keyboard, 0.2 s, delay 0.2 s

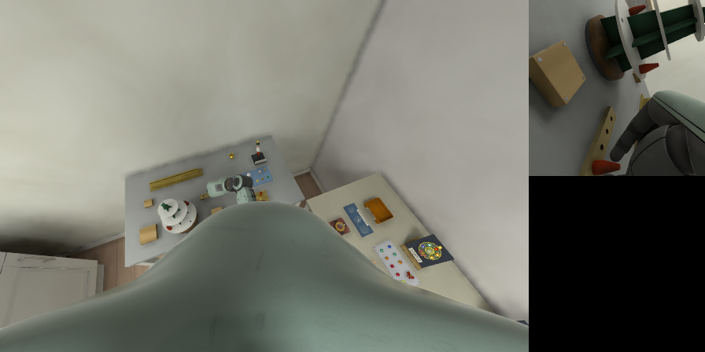R -253 876 415, -20 84 51, -96 -6 -29, 8, tips 19 37 148, 21 75 150, 8 52 90, -13 49 80. Base. Camera 1718, 0 87 49, 100 0 0

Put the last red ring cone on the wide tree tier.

> x8 thumb 0 2 0 index 0 -3 0
